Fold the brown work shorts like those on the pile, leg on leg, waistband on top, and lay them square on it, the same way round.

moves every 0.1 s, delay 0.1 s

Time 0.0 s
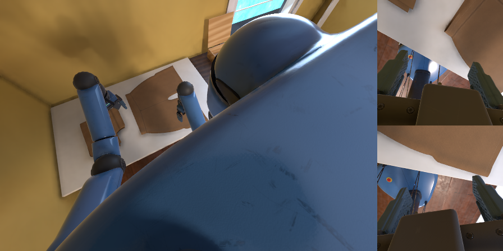C566 R496688351500600500564500577094e525653280 L408659335500600500564500577094e433623263 E450565

hold
B502498499
B506494498
L500500501 B511487495
B516481493
B521475491
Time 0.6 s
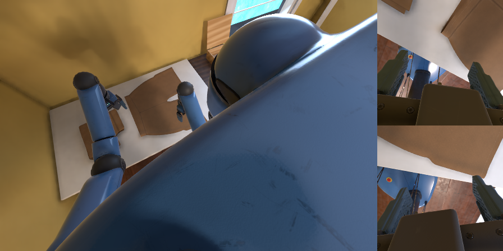C565 R496687352500600501564499577094e525653281 L408658336500600500564500577094e433623263 E450565

B525470489
B529466487
B531463486
B533461486
B534460485
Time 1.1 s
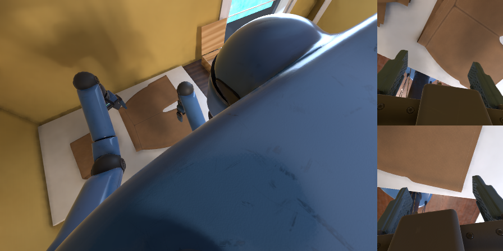C566 R496688351500600500564500577094e525653278 L408659335500600500564500577094e433623260 E450565

B534460485
B532461485
B531463486
B528467488
B525471490
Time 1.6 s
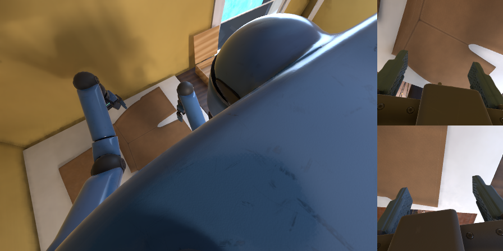C566 R496688351500600500564500577094e525653277 L408659335500600500564500577094e433623259 E450565

B520476491
R500498497 B516482493
B511488495
B505494497
hold
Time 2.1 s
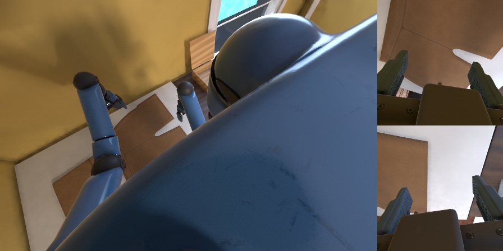C566 R496688350500600500564500577094e525653279 L408659335500600500564500577094e433623261 E450565

hold
hold
hold
hold
hold
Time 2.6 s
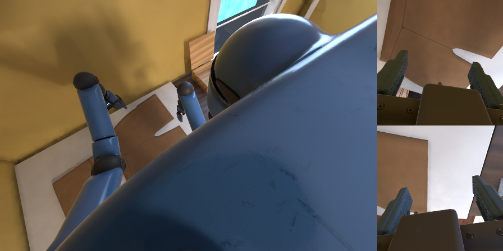C566 R496688351500600500564500577094e525653281 L408659335500600500564500577094e433623264 E450565

E512496
E538487
E571475
E599465
E613460
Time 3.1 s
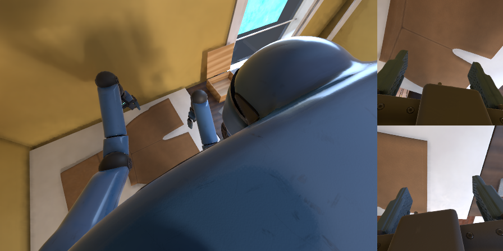C562 R518689349500600500577500564094e534654274 L428660350500600500577500564094e440624274 E460562

E607462
E584471
hold
hold
hold
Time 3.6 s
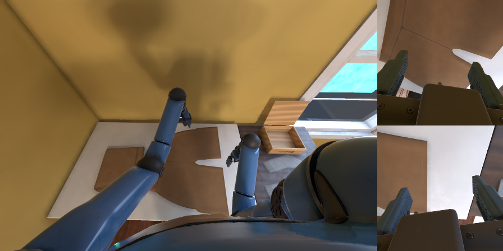C553 R569692326500600500597500522094e549657252 L489663367500600500597500522094e465627294 E487552

hold
hold
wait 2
R499501505500498500500 L497499501500503500500
R499502511500495500497 L494497503500507500497
R499502516500493500507 L493497505500509500500
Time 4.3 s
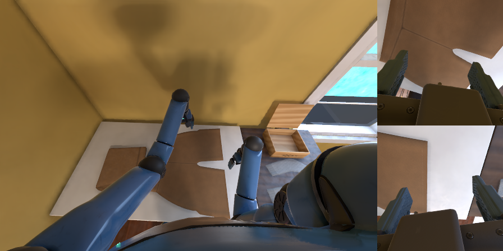C552 R570693326500600500598500522094e549657252 L490663367500600500598500519094e466627295 E488552

R498502519500493500505 L492497506500510500495
R498502520500492500500 L491496506500511500506
R498501522500491500490 L490496506500512500500
R497500524501490500500 L489496507500514500500
R497499525501489500500 L488495507500515500495
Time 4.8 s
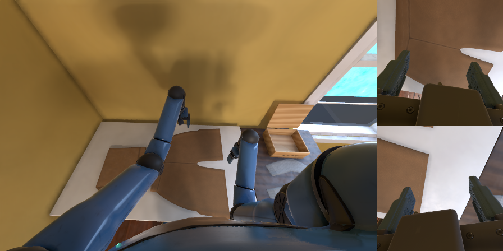C552 R569694337500600500592500538084e552657264 L485661371500600500600500496089e463625298 E488552

R498497527500489500500 L487494508500516500500
R497496529500488500497 L487494509500516500492
R497495530500488500500 L487495509500517500500
R497493531500488500497 L486494509500518500490
R497491532501487500500 L485493509500518500500
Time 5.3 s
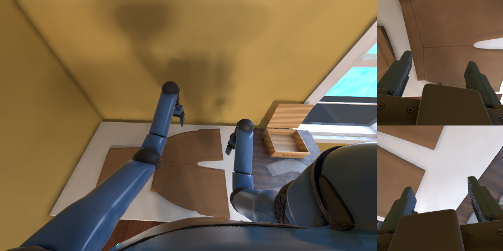C552 R567692351500600500583500556081e554655276 L479658375500600500595500469082e461622301 E488552

R497489533501486500497 L485494509500518500497
R497487533500486500500 L485494509501519500500
R497485533500487500497 L485494509501519500497
R496483533500487500500 L485494510500519500500
R496481533501486500497 L484493510500519500497
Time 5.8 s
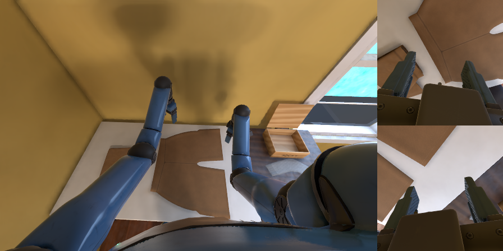C552 R566686370500600499566500575072e555648293 L471655380500600500578500437072e457618304 E488552

R497480533501486500500 L485493510500519500500
R497478533500487501497 L485494509500519501497
R497476532500487501500 L485494509500518501500
R497475531501487500497 L486494509500517500500
R497475530501488500500 L486493509500517500500
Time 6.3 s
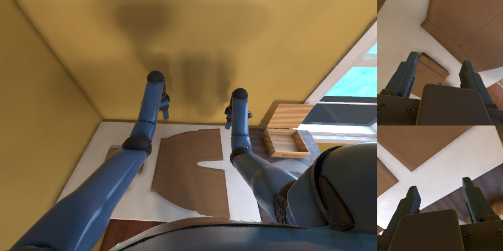C552 R564675388500600499544501590066e556636311 L462652386500600500550500414066e453612309 E488552

R497474529500488500500 L486494508501517500495
R498473528500488500500 L487495507501516500500
R498474526501489500496 L488495507500515500500
R498475524501490500500 L489494507500514500500
R498475522500491500500 L490495507500513500497
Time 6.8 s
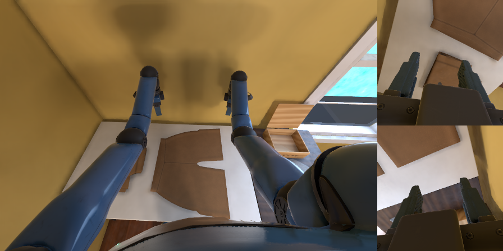C552 R562661404500600500523500597059e556620326 L455649390500600500521500402061e450606312 E488552

R498476520500492500500 L491496506500512500500
R498479518501493500497 L491496505500510500500
R498481516501494500500 L492496504501509500500
R498484513500494500500 L494497503500508500500
R499490507 L497498502500504500500
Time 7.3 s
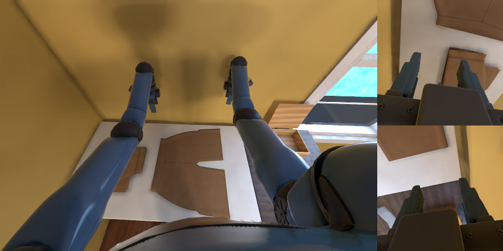C552 R561649415500600500508500600056e556604336 L450647394500600500499500400058e447601315 E488552

L499499500500501500503
R501500500
hold
hold
L500499500500500500503
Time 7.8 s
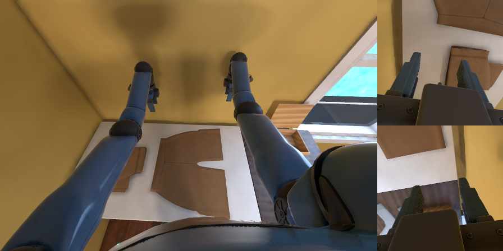C552 R561647417500600500505500600056e556599338 L449647394500600500495500400058e447599315 E488552

L500499500500500500495
hold
hold
hold
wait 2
L500500499
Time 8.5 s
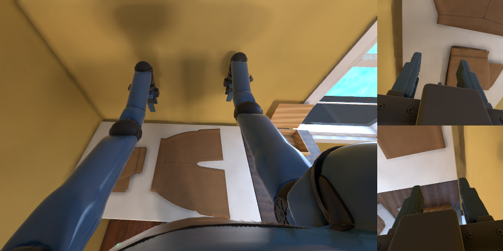C552 R561647417500600500505500600056e556599338 L449647394500600500495500400056e447599315 E488552

hold
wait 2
R500500499
R500503499e500505499 L500503499e500505499
R500507500e500509500 L500507499e500510499
R500511500e500512500 L500511500e500513500
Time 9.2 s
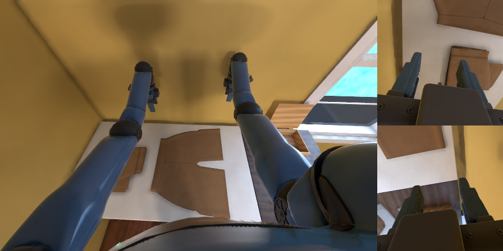C552 R561647417500600500505500600056e556600338 L449647394500600500495500400056e447600315 E488552

R500515500e500515500 L500514501e500515500
R500518500e500519499 L500519500e500519500
R500522500e500522499 L500522499e500522499
R500525500e500523499 L500525500e500523499
R500527499e500524499 L500527500e500524499
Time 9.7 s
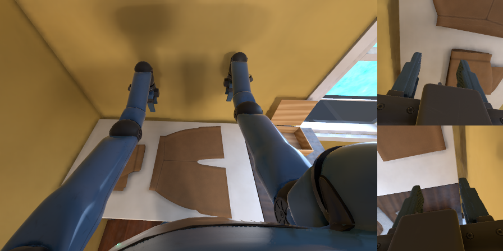C552 R561647417500600500505500600056e556599338 L449647394500600500495500400056e447600315 E488552

R500525500e500524499 L500525500e500524499
R500523500e500523499 L500523500e500523499
R500521500e500522500 L500521500e500523500
R500521499e500523500 L500520500e500523500
R500522499e500523499 L500522500e500523499
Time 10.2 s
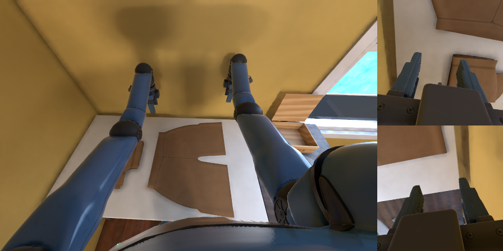C552 R561648417500600500505500600056e556600338 L449648394500600500495500400056e447600315 E488552

R500523500e500523499 L500523500e500523499
R500522500e500522500 L500523499e500523499
R500520500e500522500 L500520500e500522500
R500520500e500522500 L500520500e500522500
R500521500e500523500 L500521500e500523500
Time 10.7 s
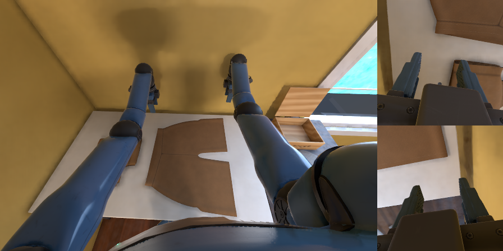C552 R561648417500600500505500600056e556601338 L449648394500600500495500400056e447601315 E488552

R500522499e500523499 L500522499e500523499
R500523499e500523499 L500522499e500523499
R500521500e500522500 L500521500e500522500
R500521500e500522500 L500522500e500522500
R500521500e500522500 L500522500e500523500
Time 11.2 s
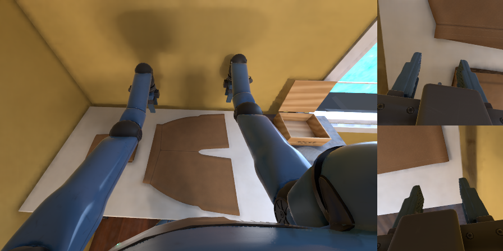C552 R561649417500600500505500600056e556600338 L449648394500600500495500400056e447600315 E488552

R500521500e500523500 L500521500e500523500
R500522500e500523500 L500521500e500523500
R500522499e500523499 L500522500e500523499
R500522499e500523499 L500522500e500523499
R500522500e500523500 L500522499e500523499
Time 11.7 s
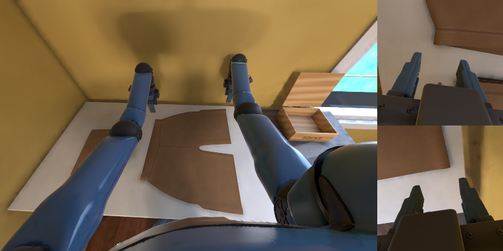C552 R561648417500600500505500600056e556600338 L449648394500600500495500400056e447600315 E488552

R500522500e500522500 L500522499e500523499
R500521500e500522500 L500522500e500522500
R500521500e500522500 L500520500e500522500
R500519500e500522500 L500518500e500522500
R500515500e500520500 L500515500e500520500
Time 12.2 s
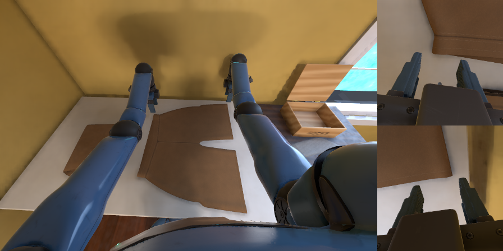C552 R561648417500600500505500600056e556600338 L449648394500600500495500400056e447600315 E488552

R500510500e500514499 L500511500e500513499
R500506499e500508499 L500507499e500508499
R500503499
hold
hold
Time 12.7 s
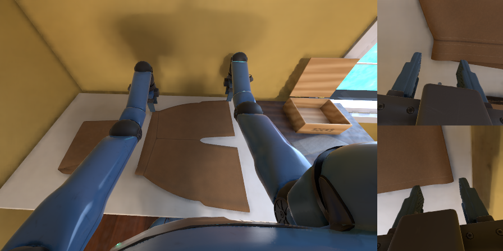C552 R561647417500600500505500600056e556599338 L449646394500600500495500400056e447600315 E488552

hold
R499502500 L500503500
R499504500 L501505500
R500507501 L501507499
R500510501 L501509499
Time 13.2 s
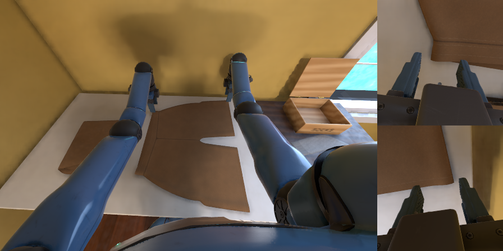C552 R561648417500600500505500600056e556599338 L449648394500600500495500400056e447600315 E488552

R500511501 L501511499
R500513502 L501513499
R500513502 L501514499
R500512502501500500500 L501514499
R500511502 L501512499
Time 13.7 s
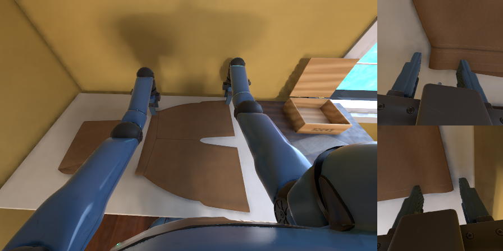C552 R561654418500600499505501600056e556598338 L449654394500600500495500400056e447602314 E488552

R500510501 L500510499501500500500
R500507501 L500508499
R500505501 L500505500
L500503500
hold
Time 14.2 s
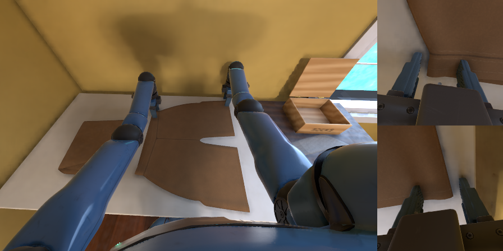C552 R561659419500600500505500600056e556597339 L450659394500600500495500400056e447603314 E488552

hold
R499503500500500500495 L500503500500500500495
hold
hold
R500503500500500500505 L500503500500500500505
L500503501500500500514
